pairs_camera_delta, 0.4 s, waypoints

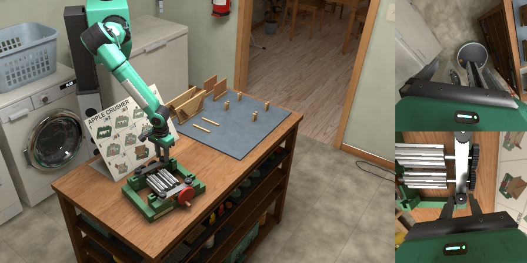R -151 108 1631, 0 82 58, -77 -36 52, 37. L -229 -748 2290, 0 82 58, 22 56 -80, 110. Base. Camera 1138, 0 -82 -58

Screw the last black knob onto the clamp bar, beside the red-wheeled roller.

R: position x=+0 y=+0 z=+0 rotation rx=-0.1 ry=-45.0 rz=-32.2 | L: position x=+0 y=+0 z=+0 | base forward=+0 left=+0 turn_left=+0.0
